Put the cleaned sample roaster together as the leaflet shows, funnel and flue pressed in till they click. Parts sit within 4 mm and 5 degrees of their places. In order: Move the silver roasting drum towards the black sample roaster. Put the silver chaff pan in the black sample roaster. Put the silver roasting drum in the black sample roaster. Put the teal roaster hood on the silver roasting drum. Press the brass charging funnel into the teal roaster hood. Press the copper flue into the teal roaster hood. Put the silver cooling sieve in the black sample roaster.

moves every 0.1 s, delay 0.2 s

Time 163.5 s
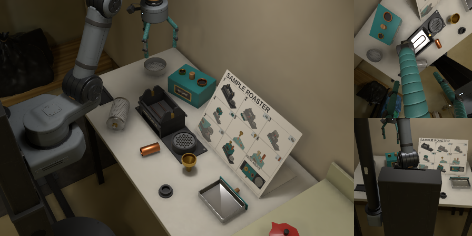C546 R481755599500600500553500415128e445677553

hold
R498503499500501500500
R495508498500502500500
R491514497500506500500
R488519496500511500500
R485524495500514500500
R483527494500516500500
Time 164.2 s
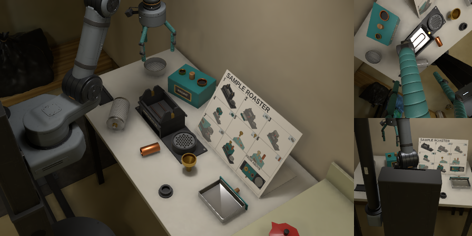C546 R478761598500600500545500411128e442676552

R481529493500517500500
R481529493500518500500
R481529494500518500500
R482529493500517500500
R482529493500517500500
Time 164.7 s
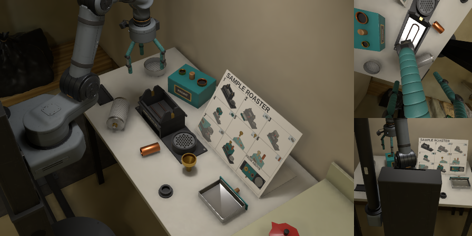C546 R468777594500600500513500401128e437675553

R482529493500517500500
R481529494500518500500
R481528494500518500500
R482528493500517500500
R482529493500517500500
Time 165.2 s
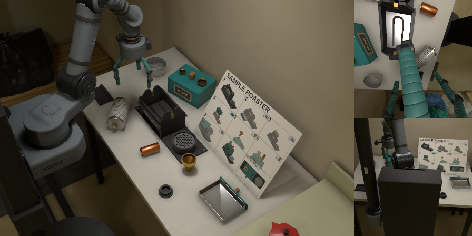C546 R458792591500600500483500401128e435676557

R481529493500517500500
R481529494500517500500
R483527494500517500500
R485524494500515499500
R488519495500511499500
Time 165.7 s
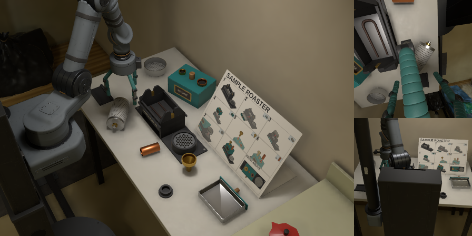C546 R447810588500600500449500414128e435682568

R492512498500507500500
R496506499500504500500
hold
hold
R500501500
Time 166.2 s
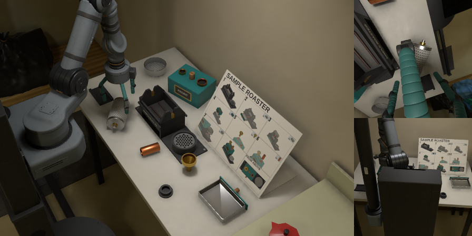C546 R443816586500600500438500421128e434685573

R500507501501499501500
R499512502
R499514502500499500500
R499514502
R499513501
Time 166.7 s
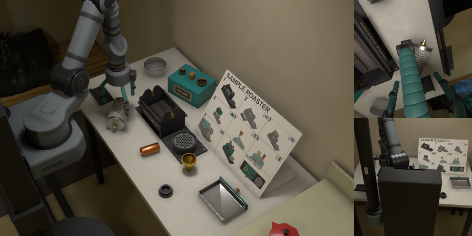C546 R443820587500600500439500421128e436687575

R500513500
R500513500
R500512500
R499511501
R499511500
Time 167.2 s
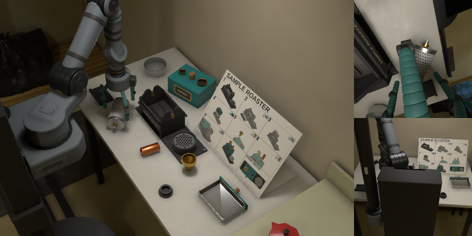C546 R443827587500600500439500420128e438694581

R499511500
R499510500
R499509500
R499508500
R500505500
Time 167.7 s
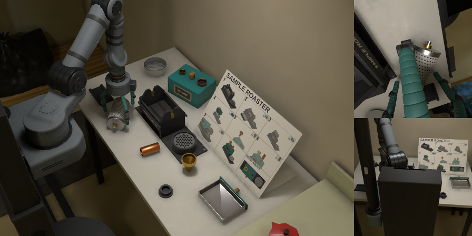C546 R442834587500600500439500420128e441701585

Re479504478
Re478503477
Re478502477
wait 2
R500500500500500500460
R500500500500500500460
R500500500500500500460
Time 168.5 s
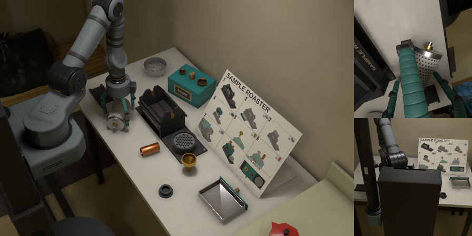C546 R442835587500600500439500420128e441702586

R500500500500500500460
R500500500500500500460
R500500499500500500490
R500500499500500500490
R500500500500500500490
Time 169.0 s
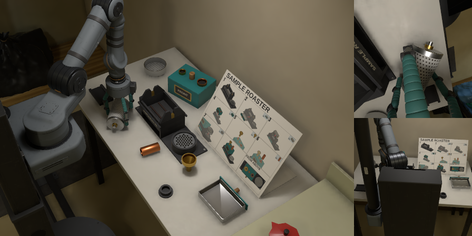C546 R442835587500600501439500420105e441702586

hold
hold
hold
hold
R500495500
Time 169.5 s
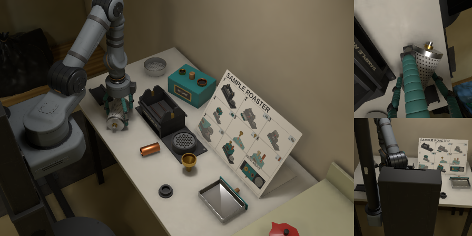C546 R442835587500600501439500420104e441702586

R498490501500501500500
R490487503500505500500
R483486506500509500500
R482490514500513500500
R485495520500514501500
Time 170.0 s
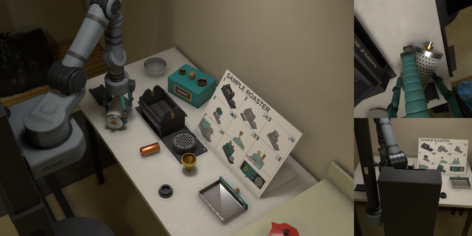C546 R439831588500600501435501424104e436697585

R495500517500511500500
R501501508
Re505501501
hold
hold
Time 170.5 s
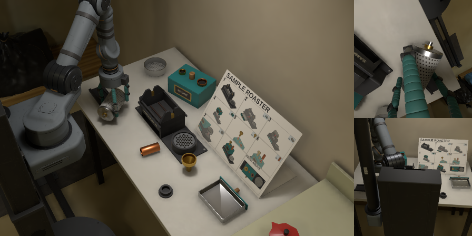C546 R435829595500600501423501436104e431697587

hold
R501500500500501500500
R503501502500502500500
R504502503500502500500
R504502504500502500500
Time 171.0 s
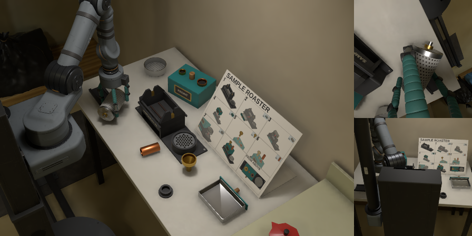C546 R435829595500600501422501437104e431698587

R503501504500502500500
R503501503500502500500
R503501503500503500500
R504501503
R504502503500502500500
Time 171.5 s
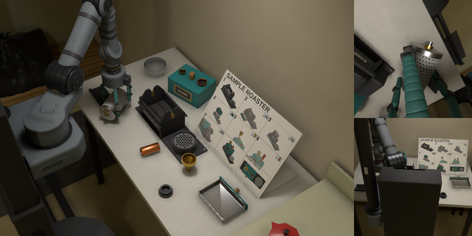C546 R437831597500600501420501440104e432699588

R503503503
R502504503500501500500
R502503502500501500500
R502503502500501500500
R502504501
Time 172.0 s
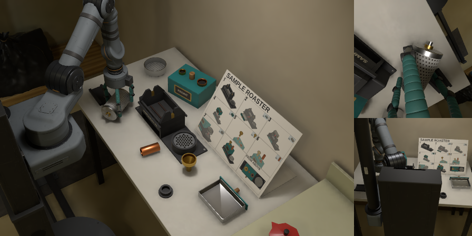C546 R439833599500600500418500443104e433701589

R501505501
R501503501
R500499499
hold
hold
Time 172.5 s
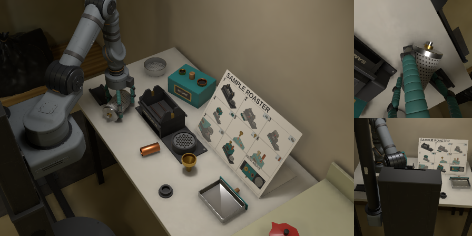C546 R440835599500600500418500443104e434703590

R499499500
hold
hold
R500500501500500500513
hold
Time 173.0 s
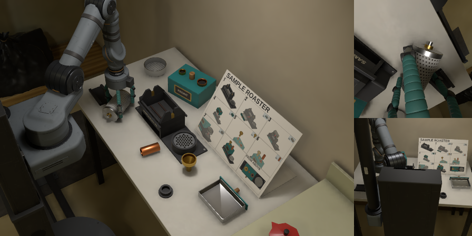C546 R440835599500600500417500444104e434703590

hold
hold
hold
hold
hold
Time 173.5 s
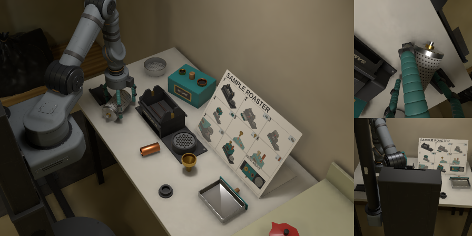C546 R440835600500600500417500444117e434703590

hold
hold
hold
R500493499
R500485499
R500472499500501500500
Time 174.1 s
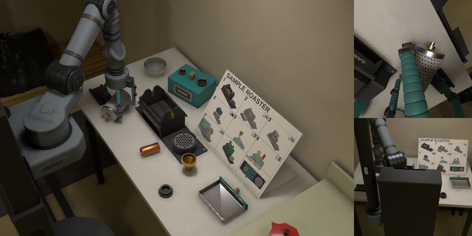C546 R440834600500600500417500444117e434702589

R501461498500502500494
R506453495500506500500
R511451490499510501482
R518454483499514501500
R525461477499516500484
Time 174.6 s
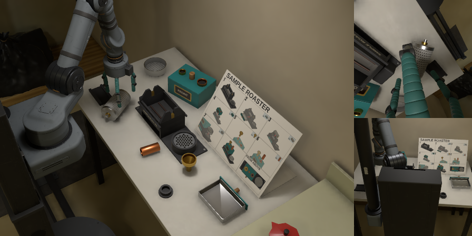C546 R442815598501600501414501449109e430689579

R532469472499518500500
R536477468499519501484
R539485466500519501500
R539491465500519500484
R539496465499519500500
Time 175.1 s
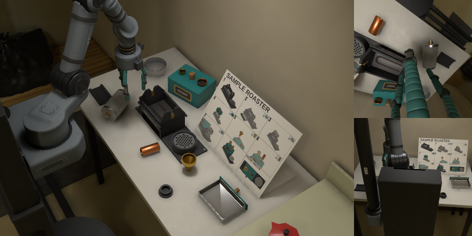C546 R459796581500600501402500482079e435675555

R539500465499519500485
R539503465499518500500
R540504466499518499485
R539506466499519499500
R538508466500519500484
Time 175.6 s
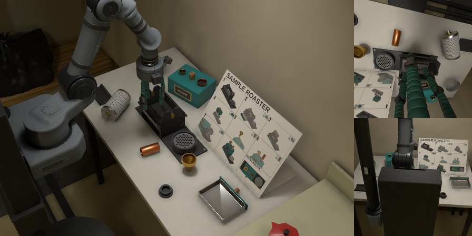C546 R481796562500600500402499518057e448676544

R539510466500518500500
R539511466500518499485
R538511466499518499500
R538511466499518499500
R538513466500519499500
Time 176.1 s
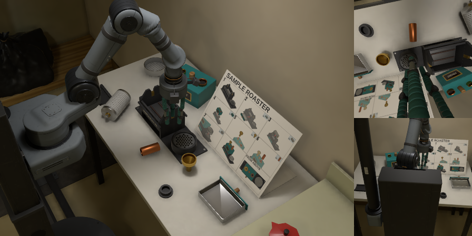C546 R502802542499600500414499551032e466682534

R538514466500519499500
R538513467500518499500
R538513467500518499500
R538514466500519499500
R538514466500518499500
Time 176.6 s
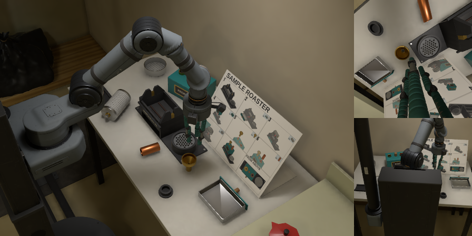C546 R520808525499600501435499576032e479690524

R539514467499518499500
R538514467499518499500
R538514467500518499500
R538513467500518499500
R536512469500517499500
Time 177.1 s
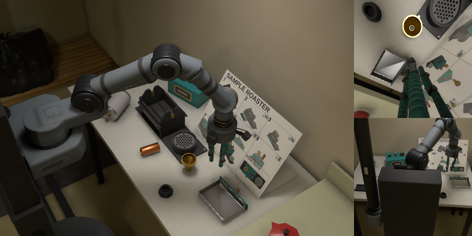C546 R541816506499600500465500594032e493705511

R532510473500515499500
R523508481500511499500
R515505488500506498500
R508502495500503498500
hold
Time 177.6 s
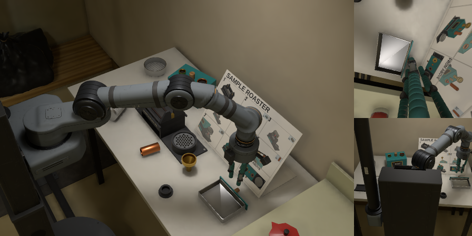C546 R557822491499600500493499600032e504725497

hold
hold
R501504500
R502510500500499500500
R504520501
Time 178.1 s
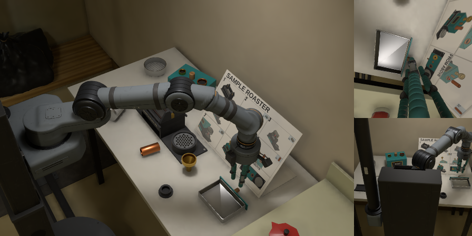C546 R558822490500600500494500600032e504725497

R503527500499499500500
R502525500
R501519500500500499497
R500514500
R500510500500500500490
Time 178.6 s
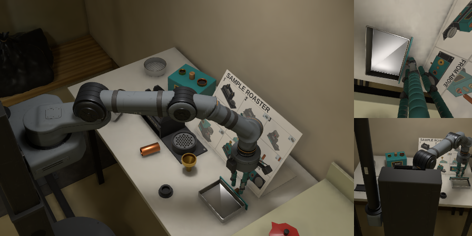C546 R559834490500600500492500600032e505736497

R500507500
R498505499
R499502498
hold
hold
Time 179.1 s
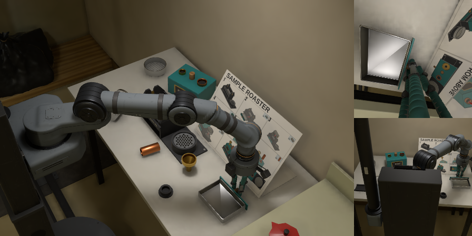C546 R558838490500600500492500600022e505739497

R498500499
R497500498
R496500498
R496500498500500500478
R498500498
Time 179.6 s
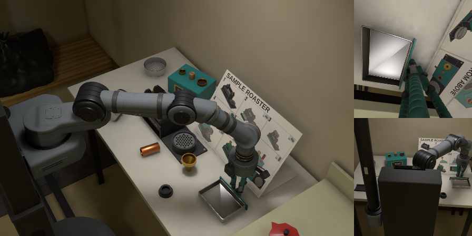C546 R557838489500600500492500600022e505737496

R498500498
hold
R499500499
hold
hold
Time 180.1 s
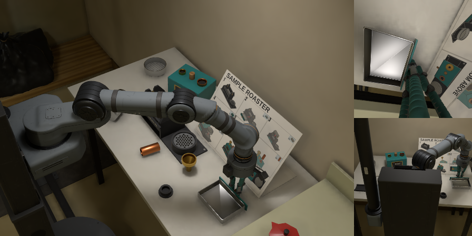C546 R556838489500600500492500600019e505736496

hold
R500494501
R501489501
R502487501
R501487501
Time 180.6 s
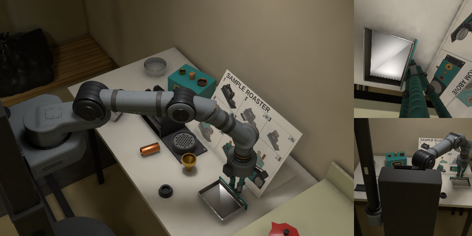C546 R556836489500600500492500600018e505734496

R501492500
R500497500
hold
hold
R497497501500498500500
R493493501500495500500
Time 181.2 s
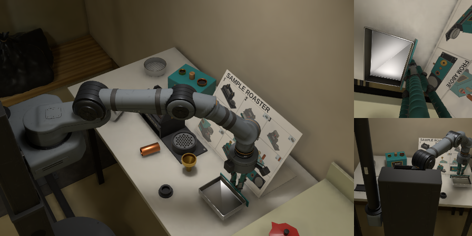C546 R557833489500600500492500600018e504732497

R490490500499491501500
R488488500499487501500
R486487501500485501500
R485486501500483500500
R484485501499482500500
